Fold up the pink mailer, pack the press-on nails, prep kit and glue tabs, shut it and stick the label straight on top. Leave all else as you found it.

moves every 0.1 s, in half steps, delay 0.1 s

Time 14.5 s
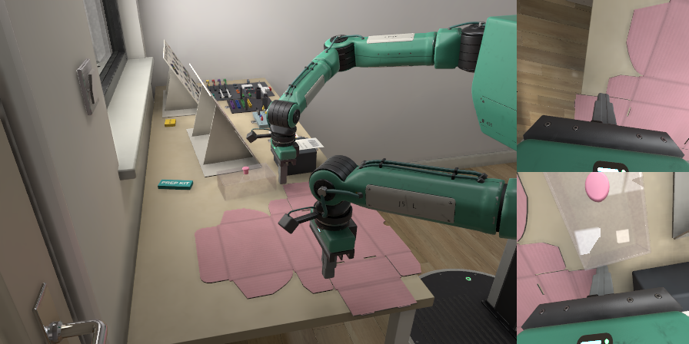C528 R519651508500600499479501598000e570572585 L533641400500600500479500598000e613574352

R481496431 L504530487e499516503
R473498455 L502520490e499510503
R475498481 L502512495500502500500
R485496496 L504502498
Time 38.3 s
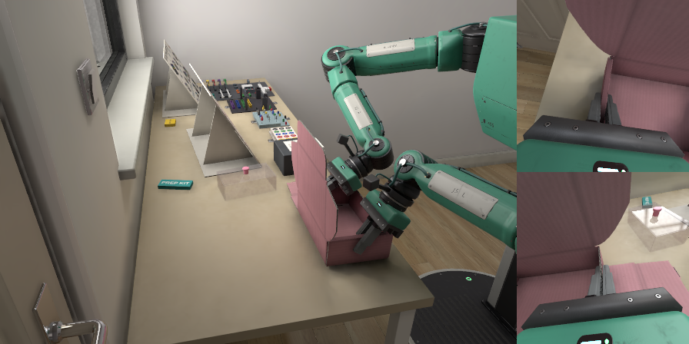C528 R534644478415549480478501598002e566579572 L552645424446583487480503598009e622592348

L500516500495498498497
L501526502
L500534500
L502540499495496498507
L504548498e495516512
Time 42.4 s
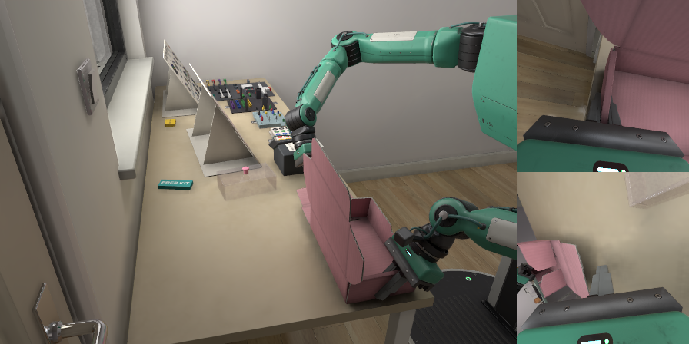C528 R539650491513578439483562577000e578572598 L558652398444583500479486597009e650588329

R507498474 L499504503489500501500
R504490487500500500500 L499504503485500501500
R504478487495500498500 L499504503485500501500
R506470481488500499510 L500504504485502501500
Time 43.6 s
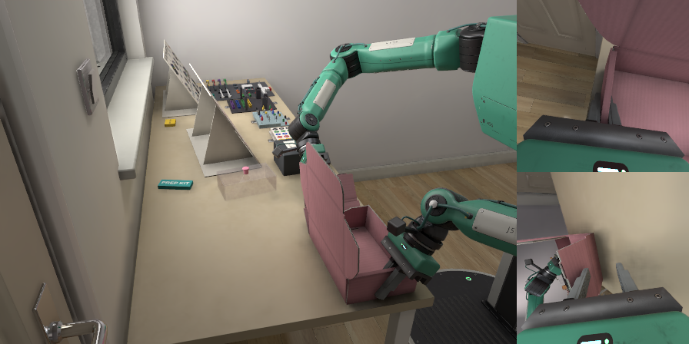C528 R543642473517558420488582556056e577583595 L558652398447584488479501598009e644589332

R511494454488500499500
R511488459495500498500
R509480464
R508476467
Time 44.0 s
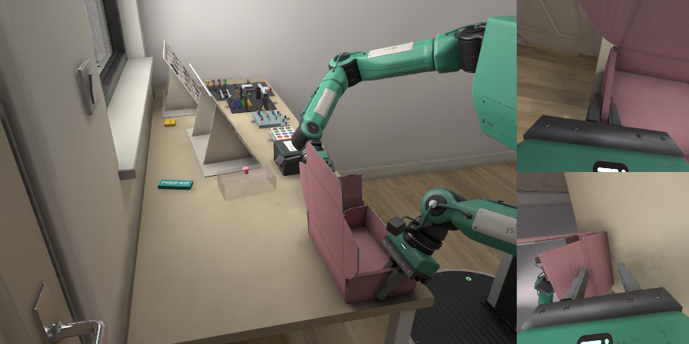C528 R545641463518550415490587549056e576588590 L558652398447584488479501598009e644589332

R508476467504500503500
R508478467508500503500e474460470
R509482464517504507500e465430457 Le494496501
R508488462529508513503
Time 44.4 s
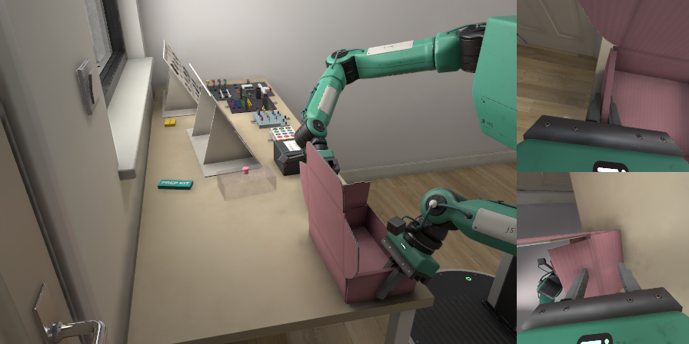C528 R547637456518552417489585551056e572583585 L558652398447584488479501598009e644589332

R508496471532510515503
R507504483533510517500
R504510491533510517500
R502512495534508519496e488384405
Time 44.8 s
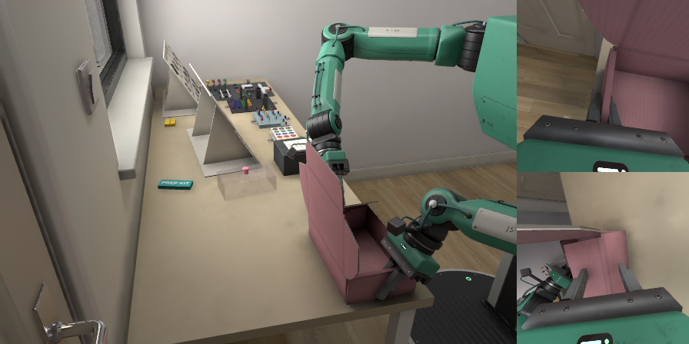C528 R548636451506571430485570570059e564558572 L558652398447584488479501598009e643588332

R503512496534508519500e496418415
R502514499534508519500e497456428
R502516499534508519500e495492440
R501516497533506522500e493508450
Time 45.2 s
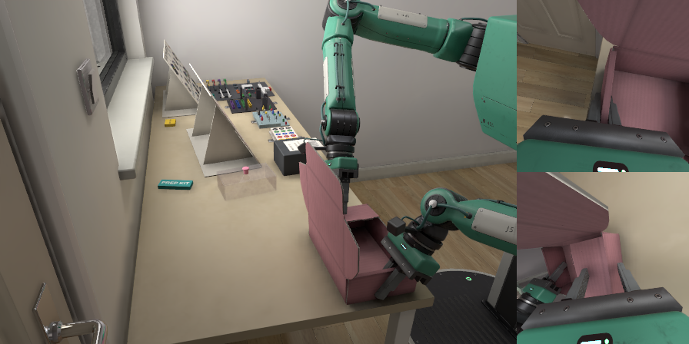C528 R548639450491586450481548586055e563539554 L558652398447584488479501598009e643588332

R502516499533506522500e496502442
R501514502533506522497e498500434
R500512504532504520500
R499512507532502520491
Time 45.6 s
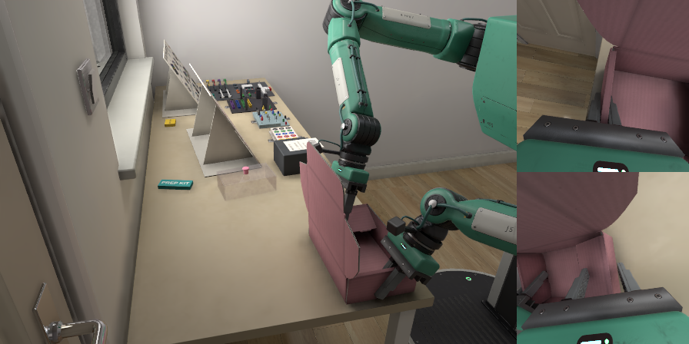C528 R548642449475593472480523595053e562539542 L558652398447584488479501598009e643588332

R500512509533500522500e502510436
R499508512533500522493e501520444
R500508513530500521500
R499506516527500522497e506508450
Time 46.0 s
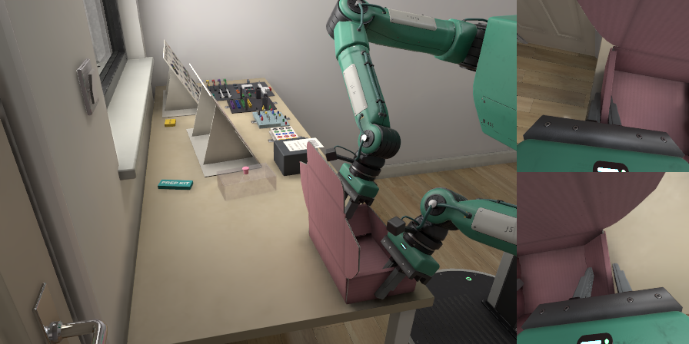C528 R548644450460591495479496598037e563539529 L558652398447584488479501598009e643588333

R499504516513498522500e502512477
R498504519498496523488e495520507
R498506514485498514500
R500508509480500501490
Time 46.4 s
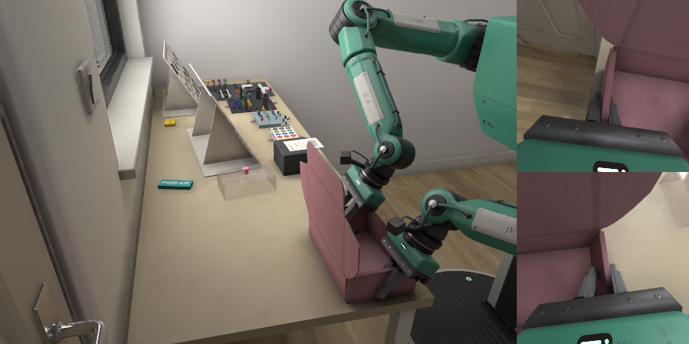C528 R547645453444583502479484596025e563541523 L558652398447584488479501598009e643588333

R499508507487500496490
R500510504494500496492
R500510504499502498493
R502508504502500499495
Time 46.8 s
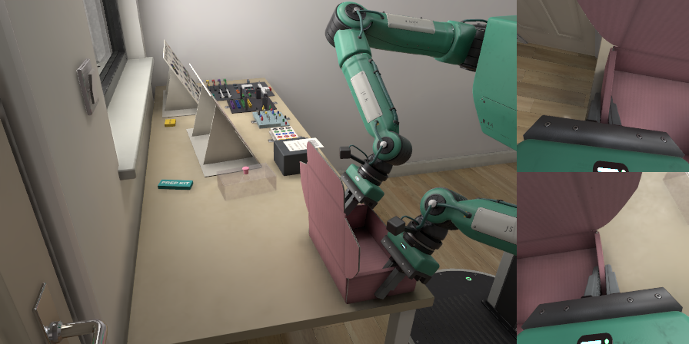C528 R547645453444582492479495598010e562543530 L558652398447584488479501598009e643588332

R502508504502500499495
R500508504502500499495
hold
R501510506506500499507 L498504501498500505507
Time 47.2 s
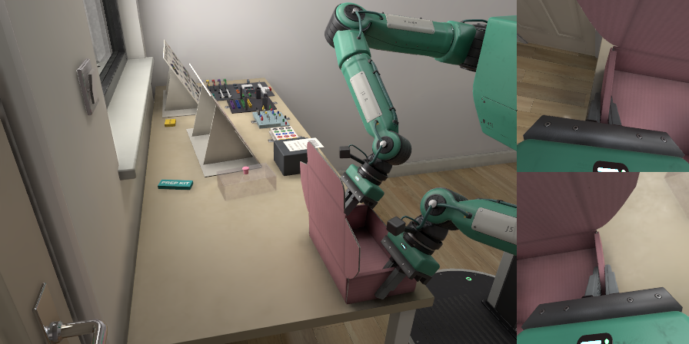C528 R547645453444582490479497598009e562544531 L558652398447584488479501598009e643588332

R501516506
R501526506
R501532506504500498507
R501540506
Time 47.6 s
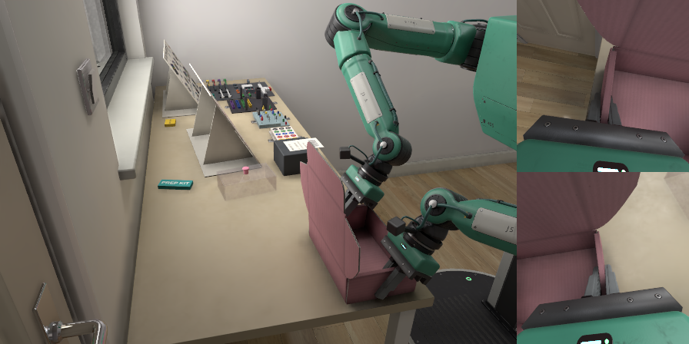C528 R547645453443582491479496598010e562544530 L558652398447584488479501598009e643588333

R501542506
R501544506e496540491
R501540506e495544498 L499504503497500504500
R501532506e496540497
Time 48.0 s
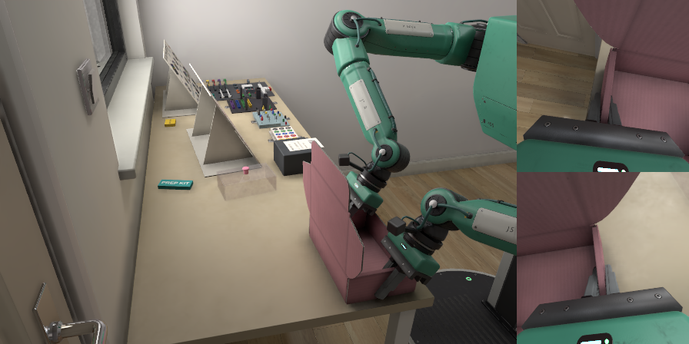C528 R547651453444582490478498598010e561549531 L558652398447584488479501598010e643588332

R501526506e498530496
R498522505 L501504502
R498508505501502502500 L502500499
R498494505498502501500 L502494499
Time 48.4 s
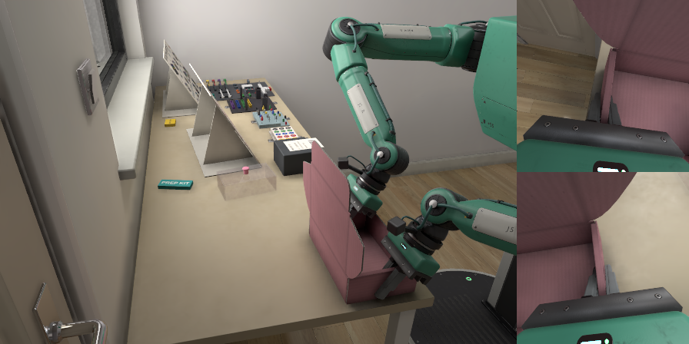C528 R547652453445583490478497598010e560553532 L558652398447584488479501598009e643588332

R498490505498502501500
L504496500
R504496507500500500500
R501498506
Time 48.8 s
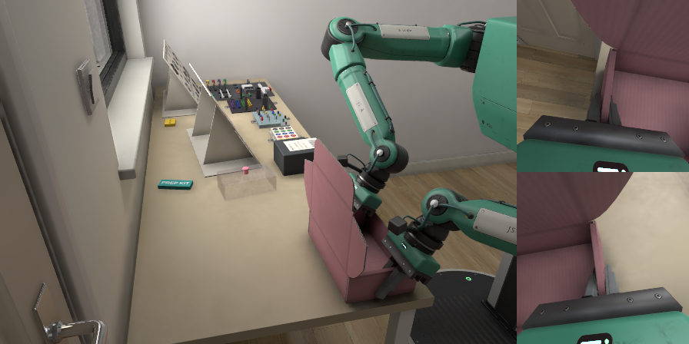C528 R547651453445583489479499598009e560553534 L558651398446583488479501598010e644588332

R500500504500500500515 L502498499497500499515
R501496502 L504496498
R504484500 L504486498500500500500
R504446500e504462507 L503448501
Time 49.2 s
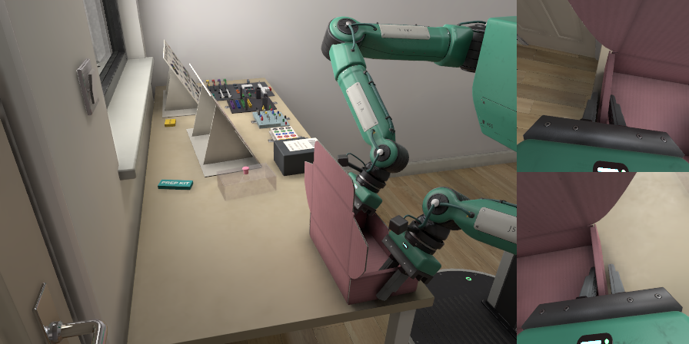C528 R547650453445583489479499598024e560552534 L558651397446583487479501598025e644588332

R501410506e508434521 L504410500
R500402527499500498500e510430547 L517400494499502498500
R500416554501498493500e513438572 L536414482501504493500
R497426575501496488500e520444593 L560438463502508490500
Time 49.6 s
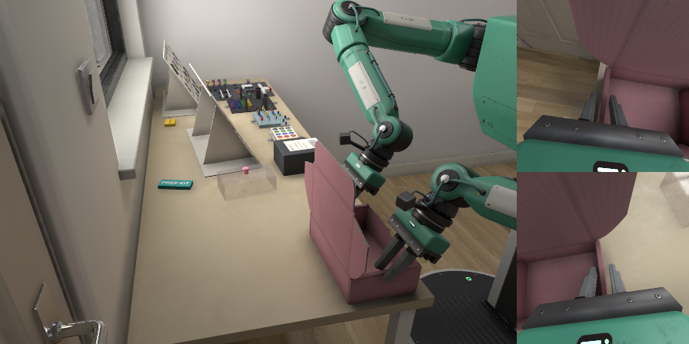C528 R547637453445583489479499598024e562540539 L559638397446583488479500598025e646581329

R498432586503496487500e524454606 L580464449501510488500
R500432589504496485500e531458607 L585474446501508488500
R500436589504494485500e537462606 L573480454501506488500
R496438591504494485500e544470606 L543490474
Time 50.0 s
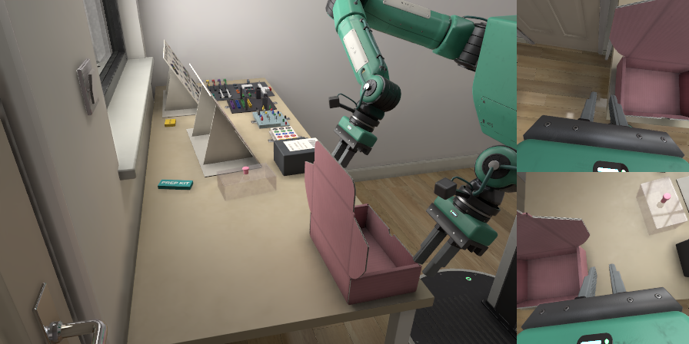C528 R547619472454588489475500597024e567529562 L575625386452588492486501599025e665572322

R495440589504496485500e547478599 L514496493
R496452569502498490500e539486574
R498468546
R500484522502500499500
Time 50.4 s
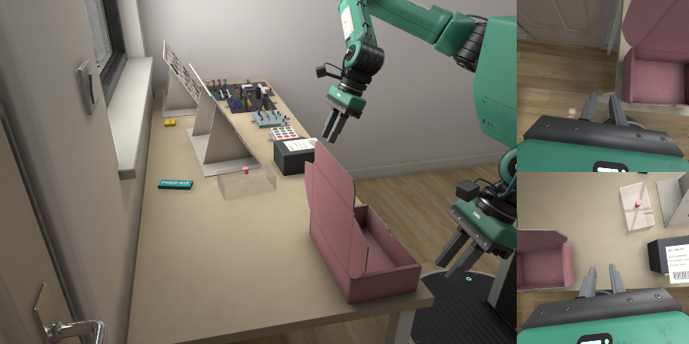C528 R546606490463592488472501596024e577523583 L581624383455589493487501599025e671570320

hold
hold
hold
hold
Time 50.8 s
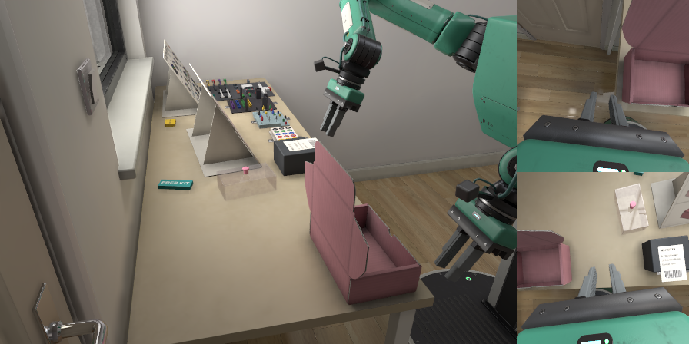C528 R546604492464593489472500596024e579523586 L581624383455589493487501599025e671570321

hold
R502500504
hold
L502500504
hold
